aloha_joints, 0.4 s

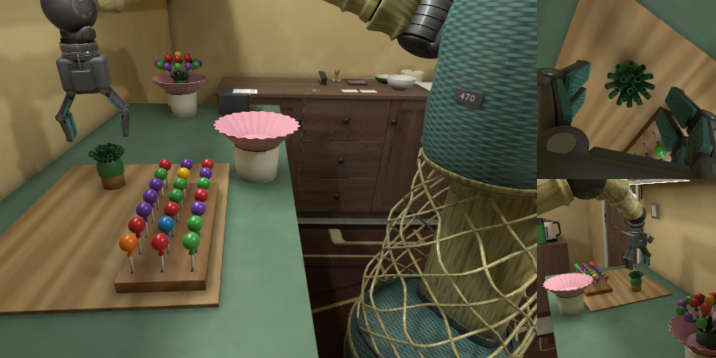R joints 119 39 44 79 -62 -71 -52, 876 -361 135, -1 -1 -100, -98 22 1, 90. Torso joints 614. Camera 917 392 380, -46 -76 -46, -86 51 2
[2.079, 0.678, 0.770, 1.372, -1.074, -1.243, -0.905, 0.80, 0.614]

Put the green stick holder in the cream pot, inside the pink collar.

[2.052, 0.676, 0.749, 1.399, -1.086, -1.189, -0.893, 0.80, 0.614]
